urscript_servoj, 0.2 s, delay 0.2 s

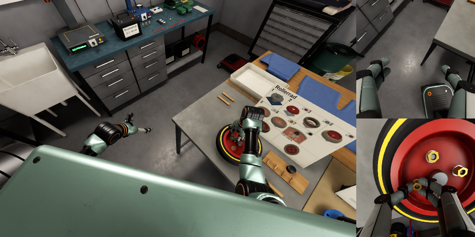R joints 13 -2 87 -2 -100 144, 489 -225 86, 0 0 -100, -80 -59 1, 7, tips 0 -12 145, 12 14 147, -12 11 147. L joints -31 35 127 21 -53 103, 403 301 151, 60 -11 -79, -18 -98 0, 107, tips 0 63 145, 12 -61 147, -12 -62 147. Torso joints 931. Base. Camera 118 17 797, 50 12 -86, 23 -97 0
servoj([0.2306, -0.0343, 1.5167, -0.0369, -1.7498, 2.5071]) # right
rq_move(241) # right
set_thumb([0.000, -0.012, 0.145]) # right
set_index([0.012, 0.014, 0.147]) # right
set_middle([-0.012, 0.011, 0.147]) # right
servoj([-0.5496, 0.6068, 2.2191, 0.3749, -0.9258, 1.7904]) # left
rq_move(38) # left
set_thumb([0.000, 0.063, 0.145]) # left
set_index([0.012, -0.061, 0.147]) # left
set_middle([-0.012, -0.062, 0.147]) # left
set_torso([0.931])
set_base([0.000, 0.000, 0.0000])

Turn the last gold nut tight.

servoj([0.2290, -0.0338, 1.5243, -0.0323, -1.7516, 2.3488]) # right
rq_move(231) # right
set_thumb([0.000, -0.015, 0.146]) # right
set_index([0.012, 0.017, 0.147]) # right
set_middle([-0.012, 0.014, 0.147]) # right
servoj([-0.5487, 0.6054, 2.2190, 0.3748, -0.9272, 1.7891]) # left
rq_move(39) # left
set_middle([-0.012, -0.062, 0.146]) # left
